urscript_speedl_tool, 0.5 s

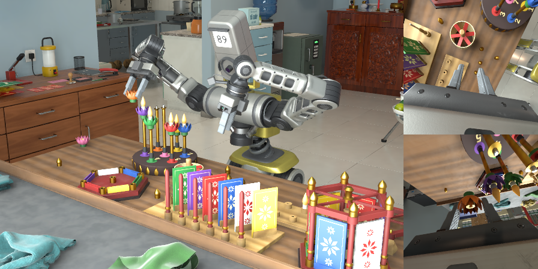R -256 420 1940, -37 80 -47, 79 0 -61, 50. L 70 468 1643, -27 95 14, 48 0 88, 32. Base. Camera 680, 0 29 96, 100 1 0

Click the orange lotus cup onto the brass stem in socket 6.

speedl(in_tool([0.097, 0.106, -0.054, -0.15, 0.05, -0.19]), a=5) # right
rq_move(161) # right
speedl(in_tool([-0.236, -0.050, -0.004, 0.06, -0.08, -0.20]), a=5) # left
rq_move(180) # left
set_base([0.000, 0.000, 0.000])
